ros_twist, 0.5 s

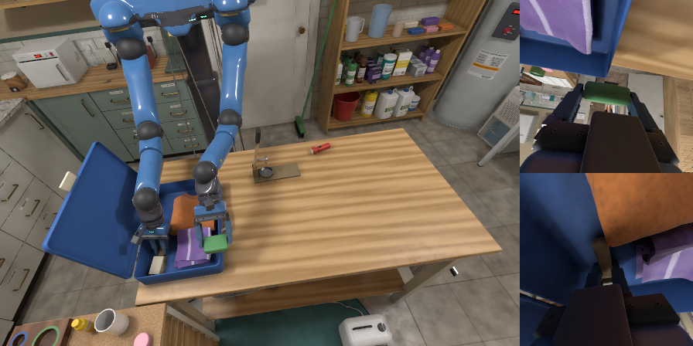R 763 -170 23, 34 -9 -94, 13 99 -5, 21. L 819 54 131, 73 0 -69, 0 100 0, 81. Base. Camera 1174 212 837, -66 2 -75, 13 99 -8

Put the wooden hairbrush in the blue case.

right_twist: {linear: {x: 0.000, y: -0.001, z: -0.001}, angular: {x: 0.01, y: 0.01, z: 0.00}}
right_gripper: {position: 0.033}
left_twist: {linear: {x: 0.000, y: 0.000, z: 0.000}, angular: {x: 0.00, y: 0.00, z: 0.00}}
left_gripper: {position: 0.076}
cmd_vel: {linear: {x: 0.000, y: 0.000}, angular: {z: 0.000}}
